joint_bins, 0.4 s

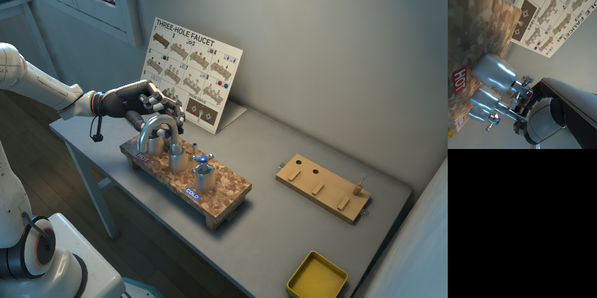R joints -42 11 129 -122 114 15, 484 10 219, -3 -100 -5, 100 -3 3, 17, tips 20 46 176, 35 84 179, 9 85 178, -14 61 79, -31 60 72. Torso joints 392. Base. Camera 86 -519 777, 54 47 -70, 66 -76 -1

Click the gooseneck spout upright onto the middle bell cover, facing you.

128 128 128 128 128 128 44 127 117 131 128 136 130 128 135 130 128 128 128 128 128 128 128 128 128 128
